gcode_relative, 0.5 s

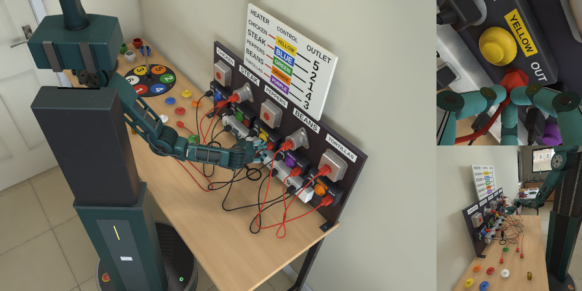R 171 -554 185, 55 -73 -40, -58 -68 45, 7, tips 0 -13 151, 9 5 149, -11 6 150. Base. Camera -856 -377 1308, 68 1 -73, 2 -100 1

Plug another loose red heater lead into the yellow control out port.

G91 G1 X-4.5 Y5.2 Z-0.2 A0.0 B0.0 C0.0 S0.0
M100 (thumb) 0.0 -3.6 1.8
M100 (index) 3.2 1.8 3.0
M100 (middle) -3.4 2.1 3.4
M100 (base) 0.1 0.0 0.1
